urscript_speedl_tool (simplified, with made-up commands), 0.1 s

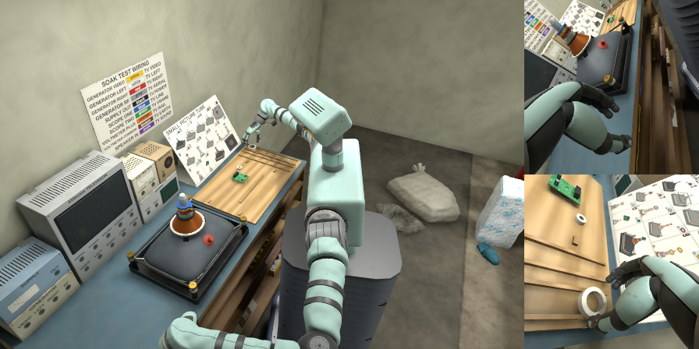R -48 1033 1542, 0 100 0, -89 0 -46, 52, tips 13 7 105, 21 71 105, 6 71 105. L -177 914 444, 1 100 0, 22 0 -97, 36, tips 13 -15 104, 20 -63 106, 6 -64 105. Base. Camera 1868, 0 63 78, 100 0 0

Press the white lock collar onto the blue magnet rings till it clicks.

right: speedl(in_tool([0.002, -0.001, 0.061, 0.00, 0.00, 0.00]), a=5)
right: rq_move(90)
right: set_thumb([0.000, 0.000, 0.000])
right: set_index([0.000, 0.000, 0.000])
right: set_middle([0.000, 0.000, 0.000])
left: speedl(in_tool([0.000, 0.000, 0.000, 0.00, 0.00, 0.00]), a=5)
left: rq_move(141)
left: set_thumb([0.000, 0.000, 0.000])
left: set_index([0.000, 0.000, 0.000])
left: set_middle([0.000, 0.000, 0.000])
set_base([0.000, 0.000, 0.00])
